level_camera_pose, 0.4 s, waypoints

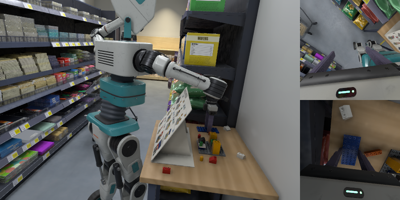R 388 508 1137, 0 100 0, -7 0 -100, 63. L -155 111 1494, 0 100 0, 65 0 -76, 128. Base. Camera 520, 2 29 96, 100 -5 0
R597627534500600500493500400063 L461528623500600500565500424128 B500500500

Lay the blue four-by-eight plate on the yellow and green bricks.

R597624534500600500493500400053
